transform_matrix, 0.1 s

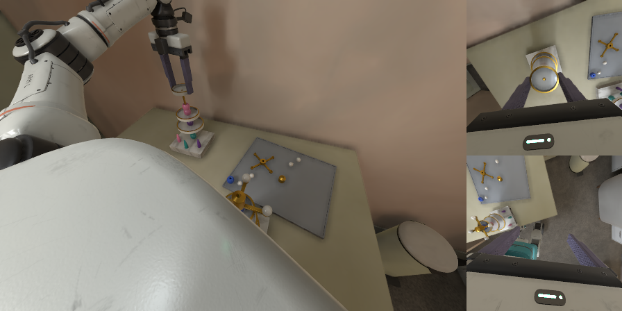R 325 -181 474, 0 0 -100, 0 -100 0, 128. L 403 606 287, -1 0 -100, 27 -96 0, 72. Base. Head 45 49. Camera 126 55 562, 47 46 -75, 70 -71 0
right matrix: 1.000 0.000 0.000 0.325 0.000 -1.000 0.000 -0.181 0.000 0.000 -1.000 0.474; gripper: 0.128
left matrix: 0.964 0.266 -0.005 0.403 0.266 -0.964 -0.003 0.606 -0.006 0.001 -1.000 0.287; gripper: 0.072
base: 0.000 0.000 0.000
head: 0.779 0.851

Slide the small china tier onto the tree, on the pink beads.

left matrix: 0.964 0.267 -0.003 0.403 0.267 -0.964 -0.004 0.606 -0.003 0.003 -1.000 0.279; gripper: 0.062
